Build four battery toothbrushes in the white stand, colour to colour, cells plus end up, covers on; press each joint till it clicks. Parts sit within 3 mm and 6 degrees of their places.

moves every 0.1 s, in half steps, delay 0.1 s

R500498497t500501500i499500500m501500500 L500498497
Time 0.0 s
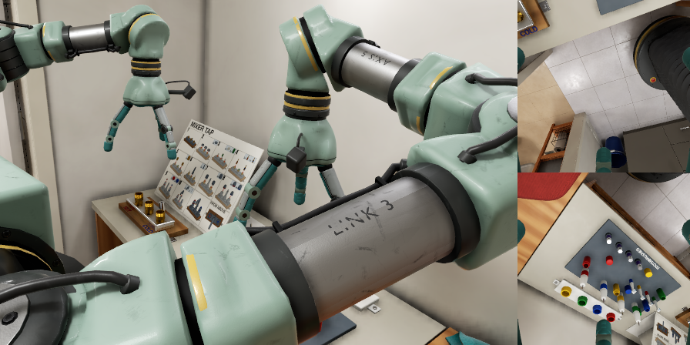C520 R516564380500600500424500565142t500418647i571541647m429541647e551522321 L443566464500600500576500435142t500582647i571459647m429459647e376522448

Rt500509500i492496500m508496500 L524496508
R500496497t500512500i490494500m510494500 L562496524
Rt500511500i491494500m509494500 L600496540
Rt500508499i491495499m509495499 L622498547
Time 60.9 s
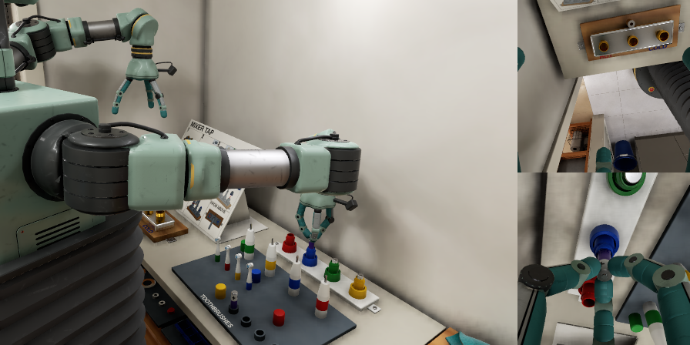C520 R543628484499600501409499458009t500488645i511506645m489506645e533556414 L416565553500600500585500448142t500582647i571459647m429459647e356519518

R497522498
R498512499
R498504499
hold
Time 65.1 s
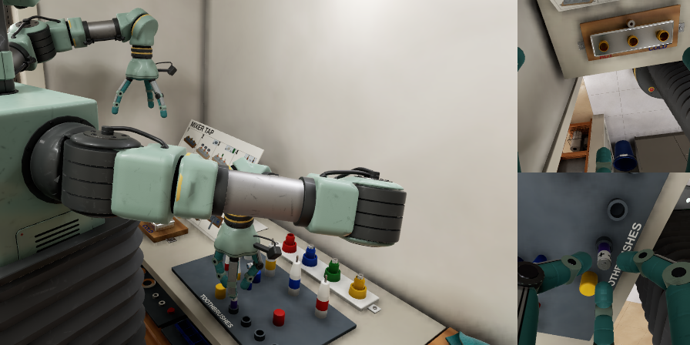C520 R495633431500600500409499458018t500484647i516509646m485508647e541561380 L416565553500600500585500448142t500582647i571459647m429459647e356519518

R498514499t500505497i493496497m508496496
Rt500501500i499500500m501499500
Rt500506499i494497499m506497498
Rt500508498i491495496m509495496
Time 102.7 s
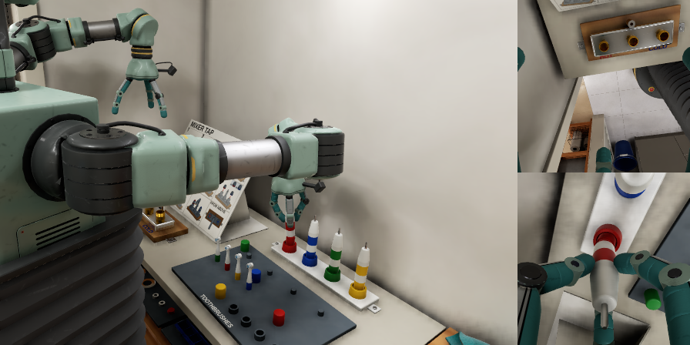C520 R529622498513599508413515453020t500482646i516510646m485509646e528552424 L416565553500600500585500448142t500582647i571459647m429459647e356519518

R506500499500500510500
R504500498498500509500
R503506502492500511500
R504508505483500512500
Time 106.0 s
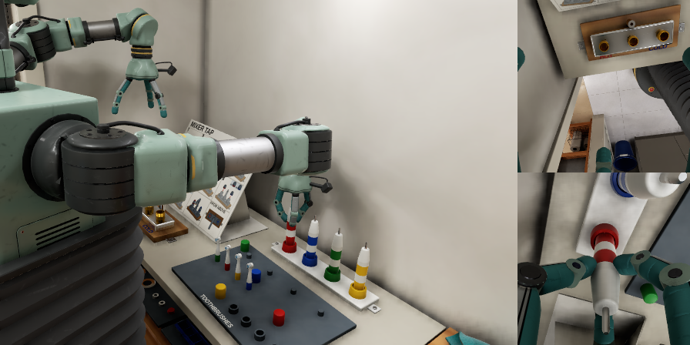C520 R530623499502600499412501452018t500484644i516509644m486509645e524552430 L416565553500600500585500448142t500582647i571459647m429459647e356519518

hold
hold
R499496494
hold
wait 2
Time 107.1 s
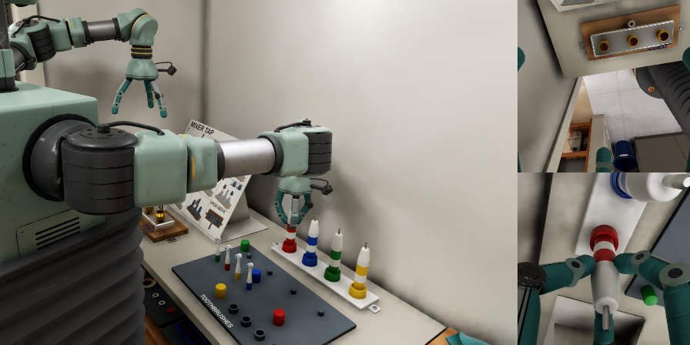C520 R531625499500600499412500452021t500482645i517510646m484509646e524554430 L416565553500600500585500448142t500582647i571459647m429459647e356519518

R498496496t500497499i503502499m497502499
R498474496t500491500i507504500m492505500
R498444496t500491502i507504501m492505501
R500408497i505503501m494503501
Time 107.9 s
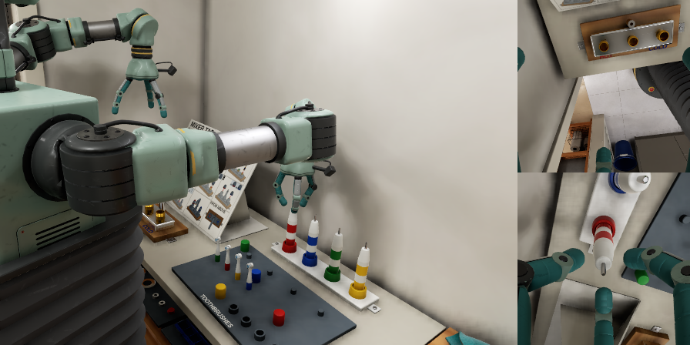C520 R529607498501600500412500452042t500472646i525515646m475514646e526542427 L416565553500600500585500448142t500582647i571459647m429459647e356519518

R393486452500502500500
R381520448
R378538446
R378550446500502503500
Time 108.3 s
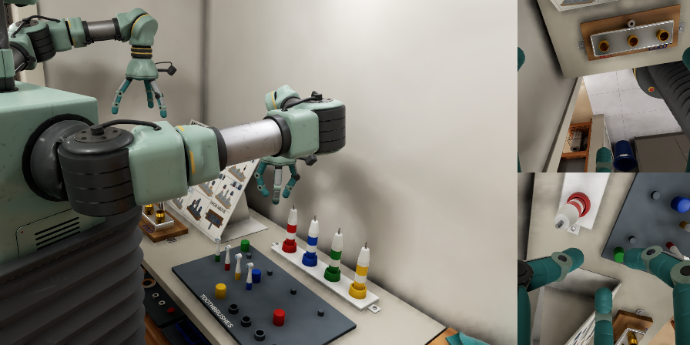C520 R512605492501600500412501453042t500471646i525515646m475514646e528542423 L416565553500600500585500448142t500582647i571459647m429459647e356519518

R381556448
R383562449
R386564452502502501500
R402560457
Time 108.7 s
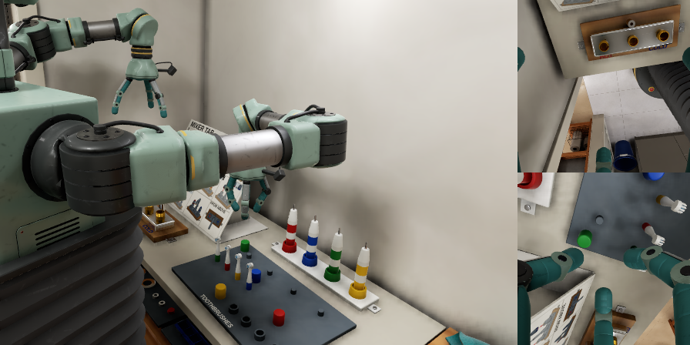C520 R492615484501600500411500454042t500471646i525515646m475514646e528549424 L416565553500600500585500448142t500582647i571459647m429459647e356519518

R425554466
R454536478
R475520486
R490506493
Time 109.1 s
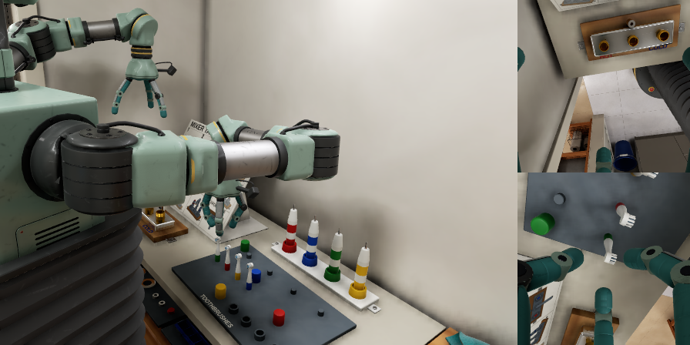C520 R482622480500600500411501454042t500471646i525515646m475514646e527554426 L416565553500600500585500448142t500582647i571459647m429459647e356519518

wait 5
R501498498
hold
hold
R501498498
hold
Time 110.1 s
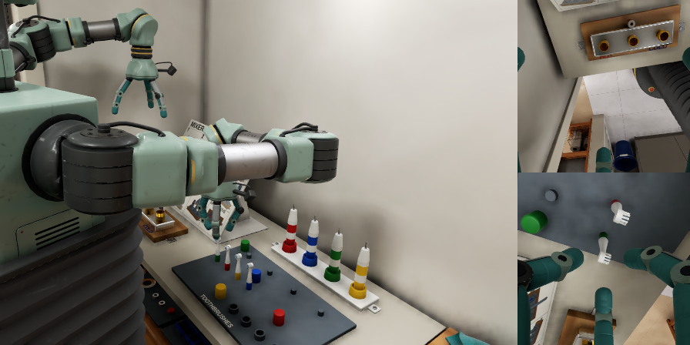C520 R482623480500600500411500454042t500471646i525515646m475514646e527555426 L416565553500600500585500448142t500582647i571459647m429459647e356519518

hold
R498536499t500508500i493496500m507496500
R498572499t500511500i490494500m510494500
R500594497t500511500i490494500m510494500
R501586498t500511500i490494500m510494500
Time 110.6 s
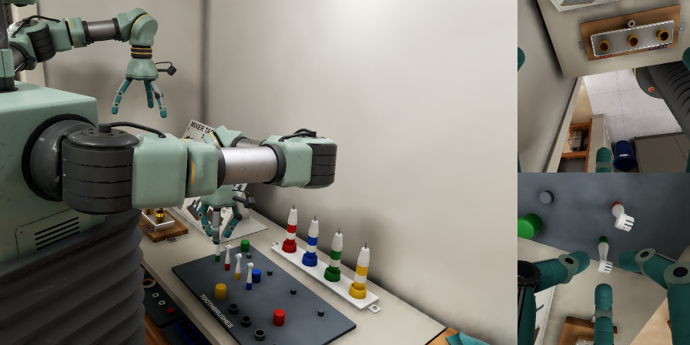C520 R482633480500600500411500454021t500481646i516509647m484509647e526560426 L416565553500600500585500448142t500582647i571459647m429459647e356519518

R500560497t500502499i497498498m503498498
R500534497t500506498i492495496m508496496
Rt500502500i499499500m501500500
R498504499t500504499i496497499m504498499
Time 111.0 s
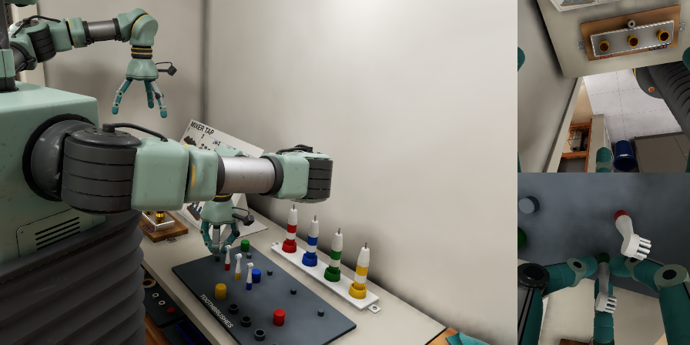C520 R482639480500600500411500454010t500486646i511506645m489507645e525565426 L416565553500600500585500448142t500582647i571459647m429459647e356519518

Rt500506498i492495497m508495497
R498494499t500509496i487493493m513493493
R500472497t500508496i488494493m511493493
R502442497
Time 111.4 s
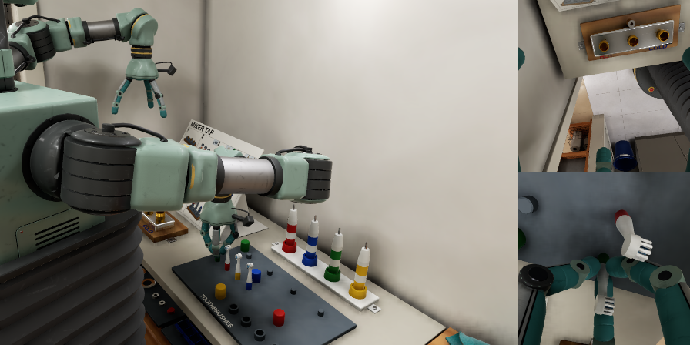C520 R482638480500600500411500454007t500488645i510505645m490505645e525565426 L416565553500600500585500448142t500582647i571459647m429459647e356519518

R514408495
R530386493m510494494
R560386487
R589396482
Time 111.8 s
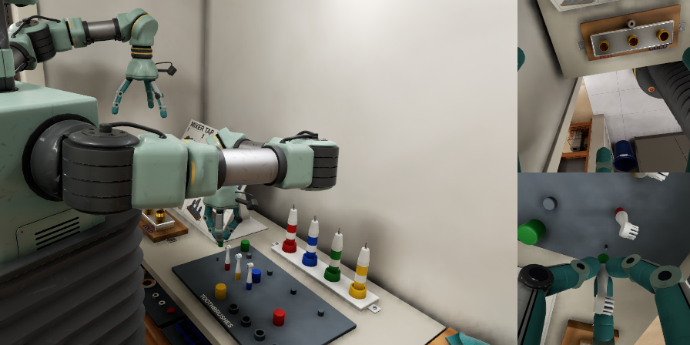C520 R486624479500600500411501454007t500488645i510505645m490505645e528555423 L416565553500600500585500448142t500582647i571459647m429459647e356519518

R613412480
R625424477500498500500
R632434477
R635440477
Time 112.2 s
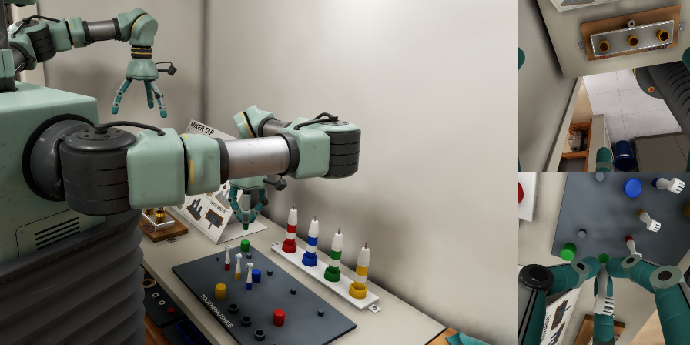C520 R507610476500600501411500453007t500488645i510505645m490505645e534546412 L416565553500600500585500448142t500582647i571459647m429459647e356519518

R638446476500498500500
R638450476
R641456476
R641460476
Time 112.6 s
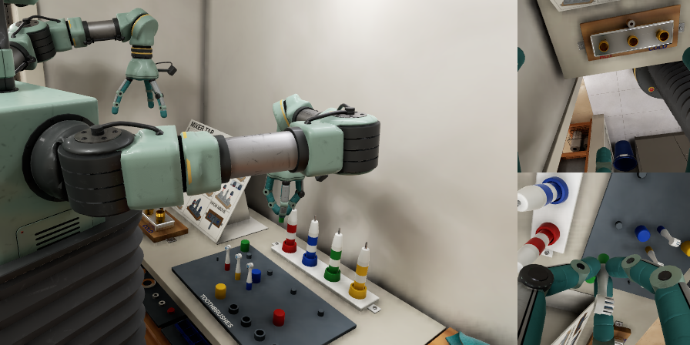C520 R526603472500600501412500453007t500488645i510505645m490505645e538541402 L416565553500600500585500448142t500582647i571459647m429459647e356519518

R644468475498498499500
R639476475
R621492479
R594504481
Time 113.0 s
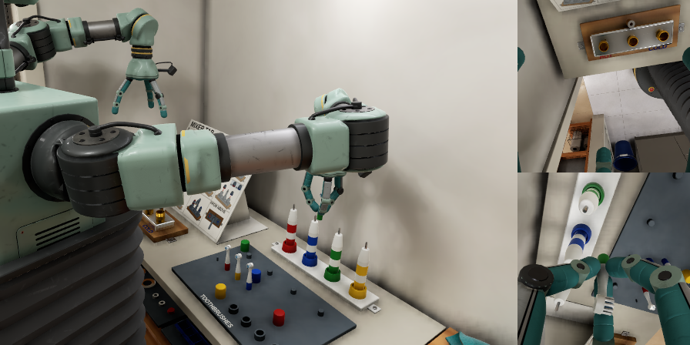C520 R550600468499600500412499452007t500488645i510505645m490505645e538538398 L416565553500600500585500448142t500582647i571459647m429459647e356519518

R558510489
Rm511495494
hold
R500498497501500498500
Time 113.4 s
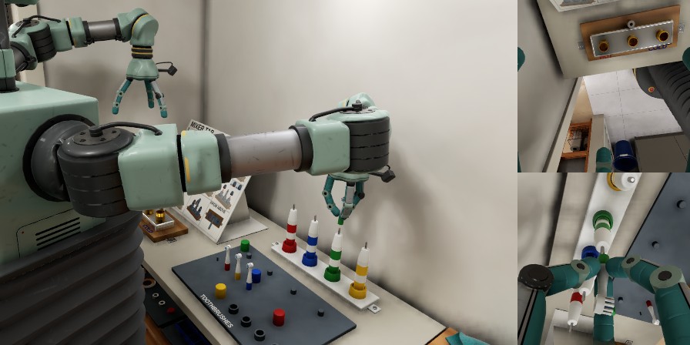C520 R556601467500600500412500452007t500488645i510505645m490506645e539539398 L416565553500600500585500448142t500582647i571459647m429459647e356519518

hold
hold
R498500499501508498500
R497504500502516497500
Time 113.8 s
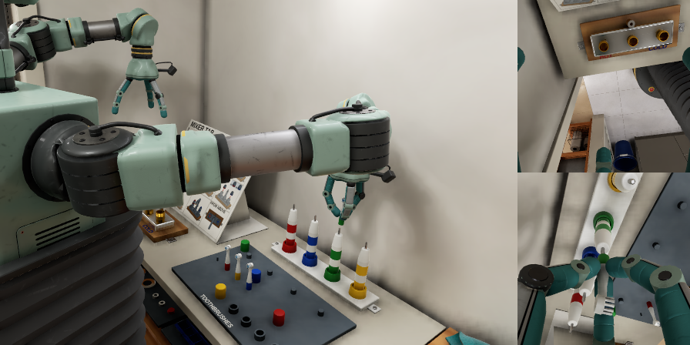C520 R556601467500600500412500453007t500488645i510505645m490506645e539539398 L416565553500600500585500448142t500582647i571459647m429459647e356519518

R497510500502516497500
R496514499
R497518498
R497518498
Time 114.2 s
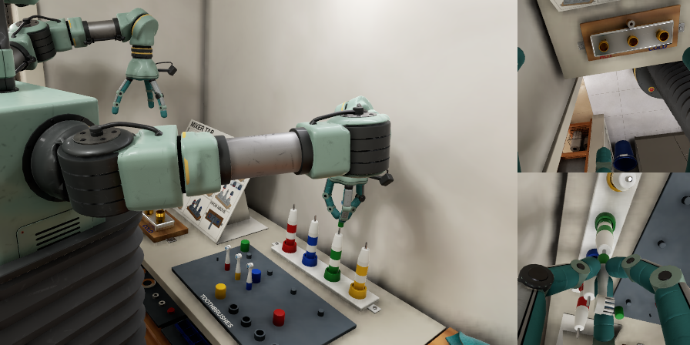C520 R556604468502600501409502459007t500488645i510505645m490506645e539541397 L416565553500600500585500448142t500582647i571459647m429459647e356519518

hold
R498506499
hold
Rt500507497i488496493
hold
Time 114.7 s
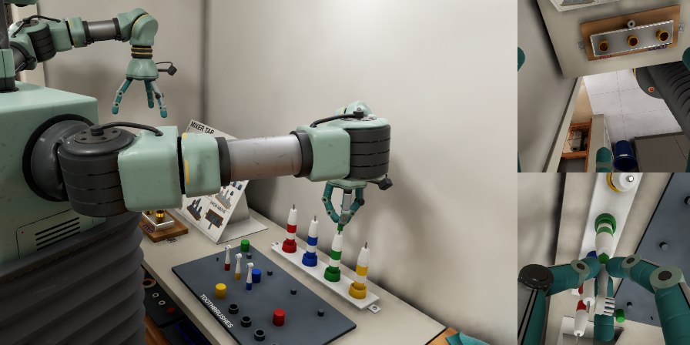C520 R556605468502600501409502459007t500488645i510505645m490506645e539542397 L416565553500600500585500448142t500582647i571459647m429459647e356519518

hold
R498518499t500516491i478489484m522488484
R497534498t500527481i466482468m534481468
R498542496t500532475i462479459m538478459
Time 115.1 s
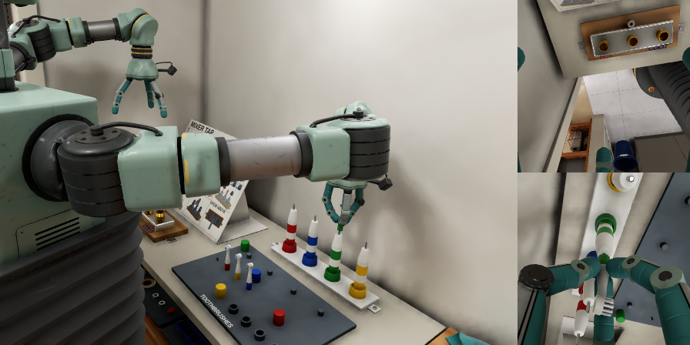C520 R556607468502600501409502459005t500489645i509505644m491505644e539543398 L416565553500600500585500448142t500582647i571459647m429459647e356519518

R498540496i462479459
R499538494i463479460
R501534496t500531475i464478461
Rm537478461
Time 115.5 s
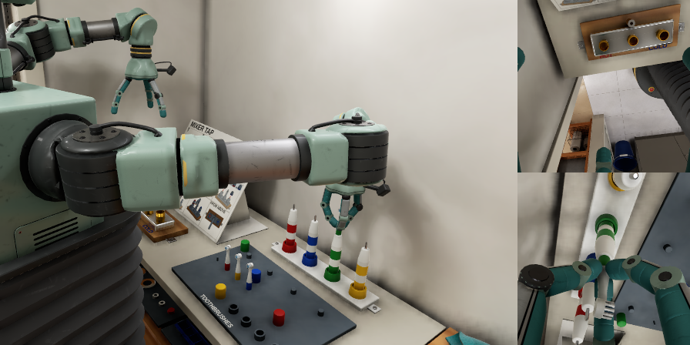C520 R555609468502600503409503459005t500490644i508506643m491505643e539544398 L416565553500600500585500448142t500582647i571459647m429459647e356519518

R502532494
R502518494
R502504494
R502494494
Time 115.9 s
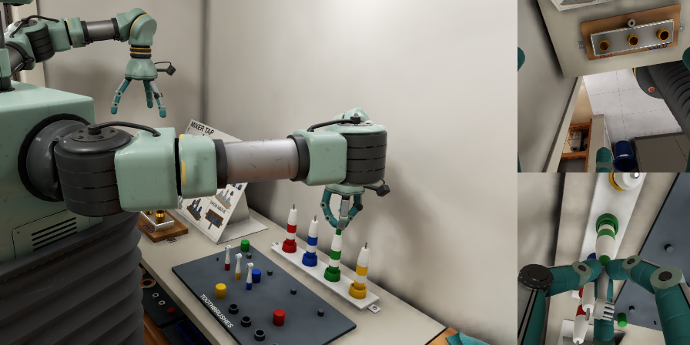C520 R555609468502600502409503459004t500490644i508505643m491505643e539544398 L416565553500600500585500448142t500582647i571459647m429459647e356519518

R499486494
R498484493
R496482495
hold
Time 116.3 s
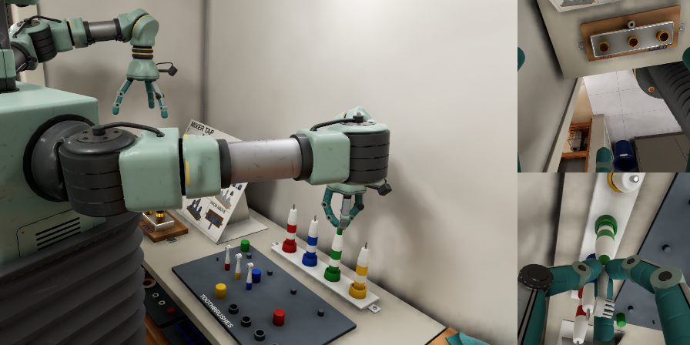C520 R556608468501600501409502459005t500490644i508505643m491505644e539543397 L417565553500600500585500448142t500582647i571459647m429459647e356519518

hold
hold
hold
hold
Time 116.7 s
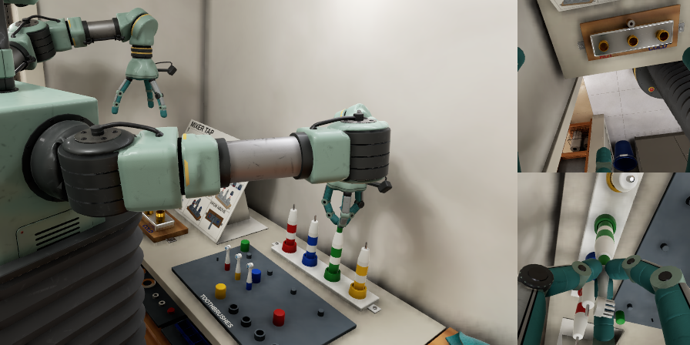C520 R556607467502600501409502459005t500490644i508505643m491505644e539543397 L416565553500600500585500448142t500582647i571459647m429459647e356519518

hold
R497496498
hold
hold
R497496498
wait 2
R497504498500498500500t500524483i470482473m531482473
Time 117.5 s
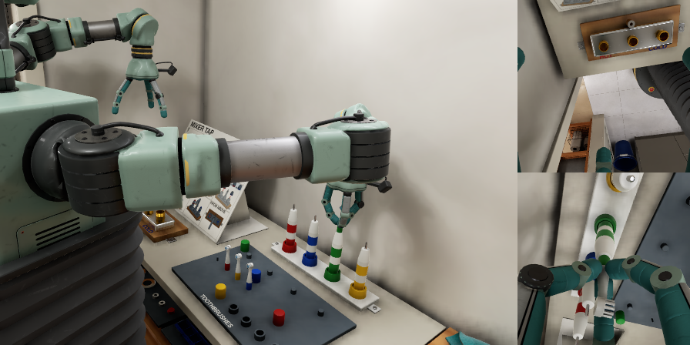C520 R556607467502600501409502459005t500490644i508505643m491505644e539542397 L416565553500600500585500448142t500582647i571459647m429459647e356519518

R497510498501496498500t500509495i488493493m512493493
R497510498t500499500i501500500m499500500
Rt500498500i501501500m499501500
Rt500498500i502502500m498502500
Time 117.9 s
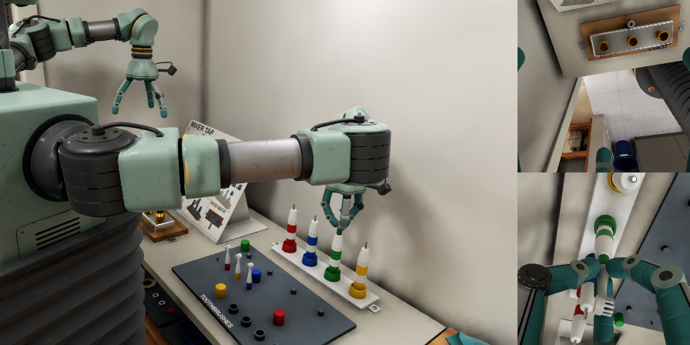C520 R556609467502600502410503457010t500486644i510506644m489506644e539543397 L416565553500600500585500448142t500582647i571459647m429459647e356519518

R498494499t500497500i503502500m497502500
R498470499t500488501i511506501m489506501
R498440499i512506502m489507502
R498402499t500491502m491505502
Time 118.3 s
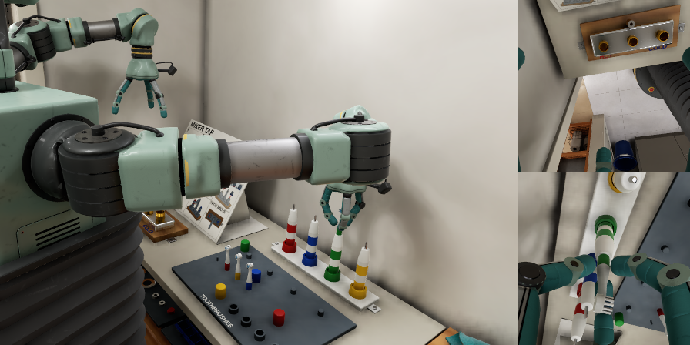C520 R556605468502600502410503457027t500477645i518511645m481511645e539542397 L416565553500600500585500448142t500582647i571459647m429459647e356519518

R490384497t500496501
R456406499
R414448501
R383496502499502502500
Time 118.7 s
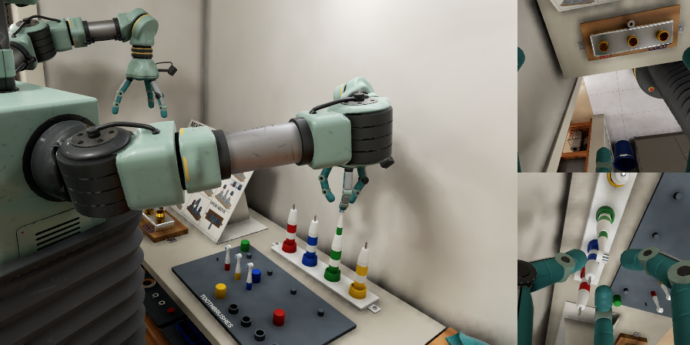C520 R551591468502600502410503457037t500473646i523513646m477513646e538534396 L416565553500600500585500448142t500582647i571459647m429459647e356519518

R369530501
R364550501
R364560501499502502500
R366564502
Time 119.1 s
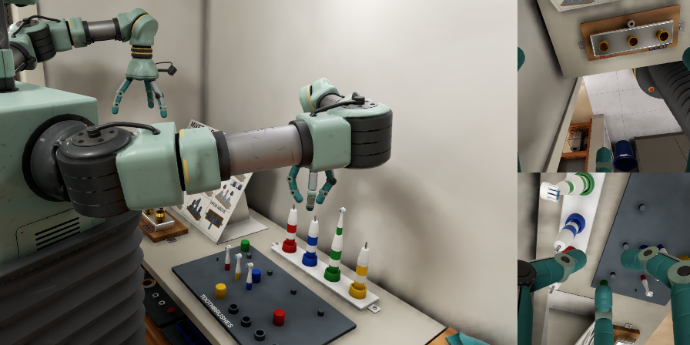C520 R530597469502600501409502458037t500473646i523513646m477513646e539538397 L416565553500600500585500448142t500582647i571459647m429459647e356519518

R366568502499502502500
R366570502500502503500
R369572501499502504500
R372574501
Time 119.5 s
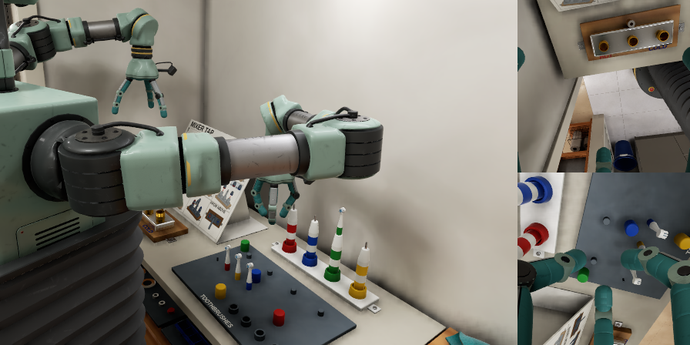C520 R507610470501600501409501459037t500473646i523513646m477513646e537545405 L416565553500600500585500448142t500582647i571459647m429459647e356519518

R374576501499502502500e473550570
R393572499499502502500
R416560499
R446538499
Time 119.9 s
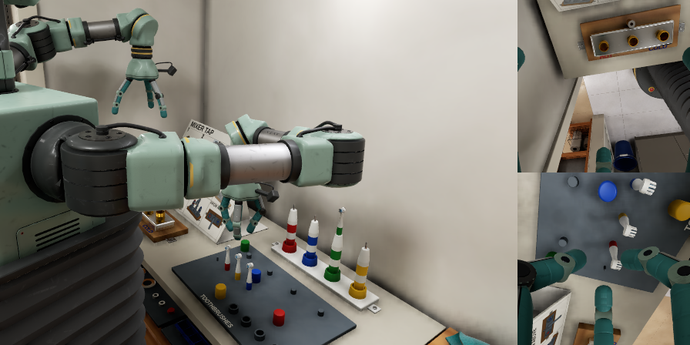C520 R492620470501600500408501460037t500473646i523513646m477513646e533552414 L416565553500600500585500448142t500582647i571459647m429459647e356519518

hold
hold
hold
R500500497
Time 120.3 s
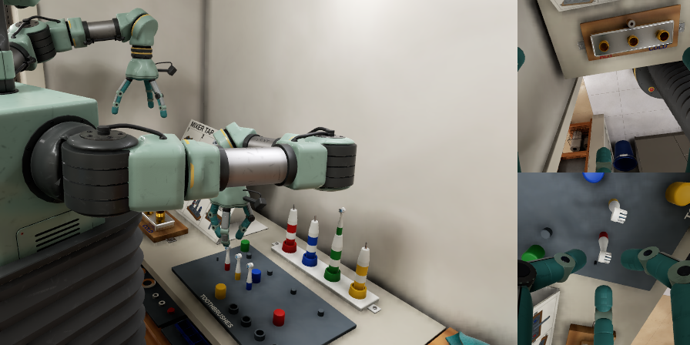C520 R489623470500600500408500460037t500473646i523513646m477513646e532554416 L416565553500600500585500448142t500582647i571459647m429459647e356519518

hold
R500504497t500503500i497499500m503498500
R500536497t500511500i490495500m510494500
R500570497t500511500
R500588497t500511500i490494500m510494500
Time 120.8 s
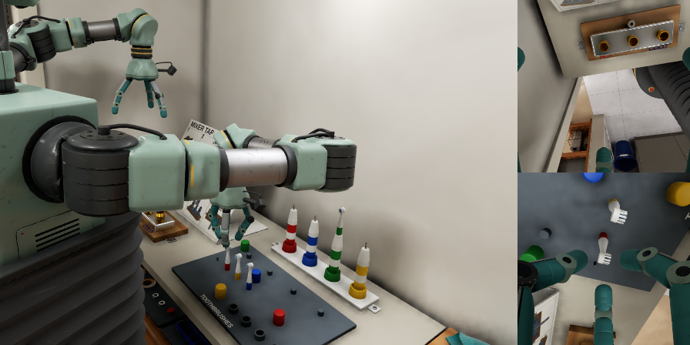C520 R489626470500600500408500460026t500479646i518511647m482510647e532557416 L416565553500600500585500448142t500582647i571459647m429459647e356519518

R500584497t500502499i497498498m504498498
R500560500t500506497i493495496m508496496
R498534499t500501500i500499500m501500500
R498514499t500504499i495497499m505497498
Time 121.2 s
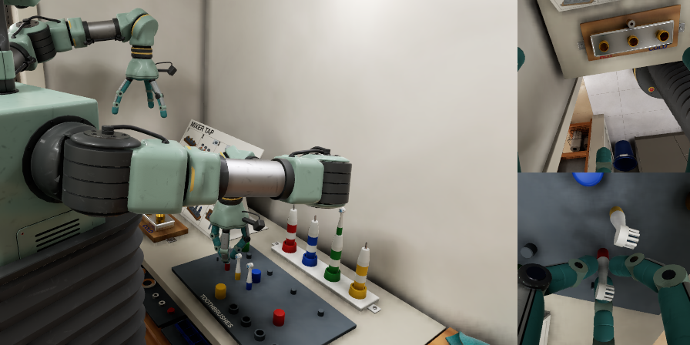C520 R489638471500600500408500460009t500487645i511506644m490506645e531564416 L416565553500600500585500448142t500582647i571459647m429459647e356519518

Rt500506498i491495496m508495496
Rt500509496i487493493m512493493
R500496497
R500474497
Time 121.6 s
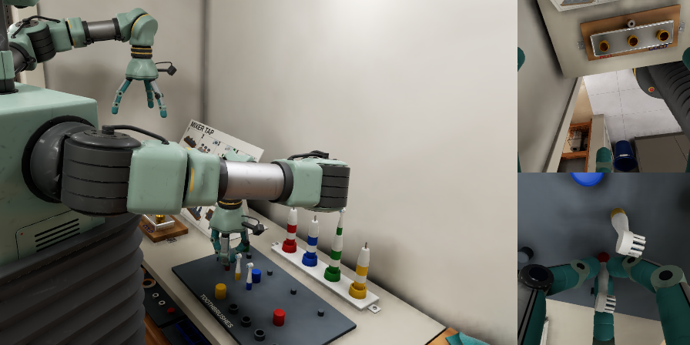C520 R489639471500600500408500460007t500488645i510505645m491505645e531565416 L416565553500600500585500448142t500582647i571459647m429459647e356519518

R503444500
R522414514
R546398529
R568392546
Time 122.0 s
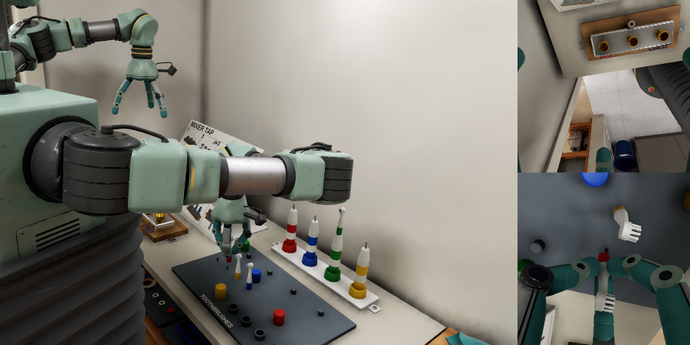C520 R491629472500600500408500460007t500488645i510506645m491505645e532558416 L416565553500600500585500448142t500582647i571459647m429459647e356519518

R581394556
R589400562500498500500
R592404564
R596408565
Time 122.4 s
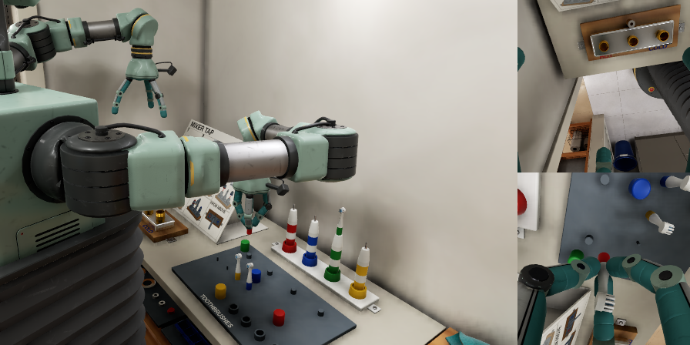C520 R505614482500600500408500460007t500488645i510505645m491505645e532547417 L416565553500600500585500448142t500582647i571459647m429459647e356519518

R600412567500498500500
R603420570
R603434570501498498500
R587464561
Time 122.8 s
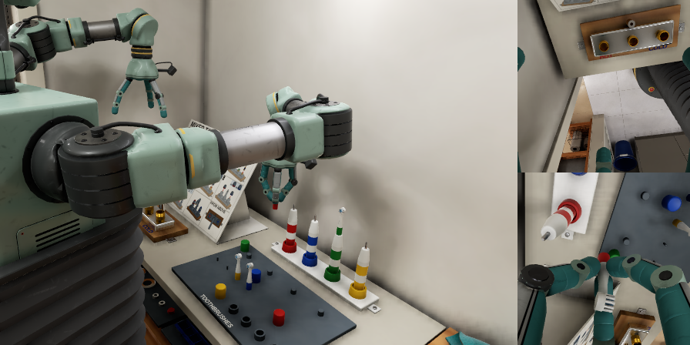C520 R521601493500600499409499459007t500488645i510505645m491505645e528539422 L416565553500600500585500448142t500582647i571459647m429459647e356519518

R568494546501498498500
R541510526
R522508511
hold
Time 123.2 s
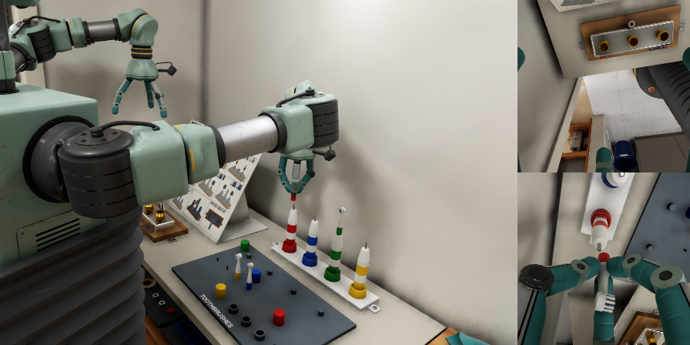C520 R530601499500600500409500458007t500488645i510505645m491505645e525539428 L416565553500600500585500448142t500582647i571459647m429459647e356519518

hold
hold
hold
R498500499501500498500
R497504498502502497500
